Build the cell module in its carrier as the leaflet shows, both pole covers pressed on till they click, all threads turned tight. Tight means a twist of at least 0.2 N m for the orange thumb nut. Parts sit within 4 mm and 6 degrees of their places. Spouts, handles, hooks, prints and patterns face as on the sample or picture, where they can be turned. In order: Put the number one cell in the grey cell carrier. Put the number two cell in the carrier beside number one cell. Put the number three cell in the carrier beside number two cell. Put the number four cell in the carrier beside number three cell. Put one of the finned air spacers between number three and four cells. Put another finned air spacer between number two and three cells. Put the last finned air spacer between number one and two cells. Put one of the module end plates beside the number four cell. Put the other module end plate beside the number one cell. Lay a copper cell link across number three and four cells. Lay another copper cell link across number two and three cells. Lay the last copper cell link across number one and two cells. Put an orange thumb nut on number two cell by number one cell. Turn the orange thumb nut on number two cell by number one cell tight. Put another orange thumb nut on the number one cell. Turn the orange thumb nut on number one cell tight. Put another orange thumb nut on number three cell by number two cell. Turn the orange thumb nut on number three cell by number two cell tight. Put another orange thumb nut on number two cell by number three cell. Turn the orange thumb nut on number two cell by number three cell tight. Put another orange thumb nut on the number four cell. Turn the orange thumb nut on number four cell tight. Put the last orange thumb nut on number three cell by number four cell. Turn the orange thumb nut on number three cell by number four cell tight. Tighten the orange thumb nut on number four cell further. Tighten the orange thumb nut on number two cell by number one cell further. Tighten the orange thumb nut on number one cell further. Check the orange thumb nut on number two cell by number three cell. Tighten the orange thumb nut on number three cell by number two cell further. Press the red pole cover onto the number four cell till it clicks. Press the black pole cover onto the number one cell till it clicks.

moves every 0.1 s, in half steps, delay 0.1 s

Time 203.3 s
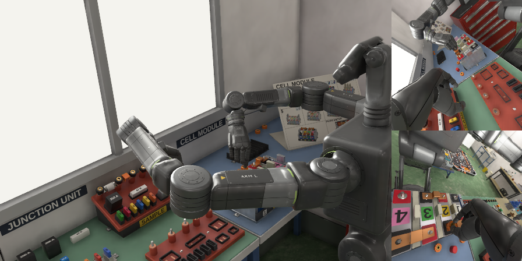C524 R529680573500600501496501400000t515535624i516557625m506544575r490541566l478539559e602634609 L467664530500600500428500431024t515481624i515426626m506457574r490460566l478461559e486627452

R502512504501610501500e578458536
R503512503500602500500i499504501e558440520
R504512504500592500500e540428506
R504512504500582500500i499505501
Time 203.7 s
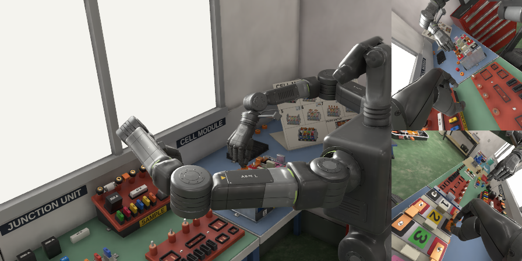C524 R529680573501600500428500431000t515535624i516556625m506544575r490541566l478539559e617626617 L467664530500600500428500431024t515481624i515426626m506457574r490460566l478461559e486627452

R506510503500574500500
R506510503501574499500i499506501
R506512503500576497500i499506502e485476487
R504510501501578499500i499506502e482520500
